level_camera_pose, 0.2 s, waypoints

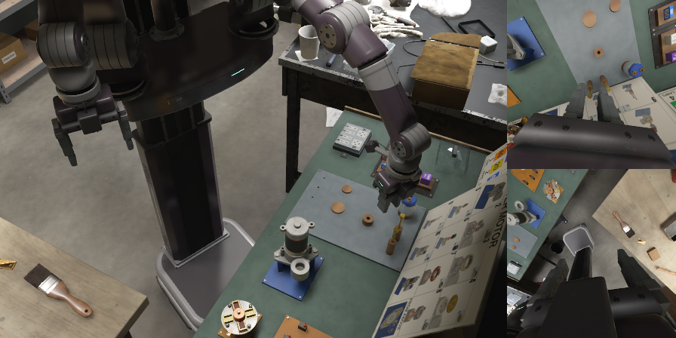R -307 645 666, 0 100 0, -93 0 -37, 94. L 293 954 771, -3 100 8, 88 -1 47, 26. Base. Camera 1119, -3 73 68, 100 4 0
R423661417500600500407500463094 L573739443497600508588499547026 B500500500

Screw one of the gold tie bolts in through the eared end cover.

L580743445499600503564499577026
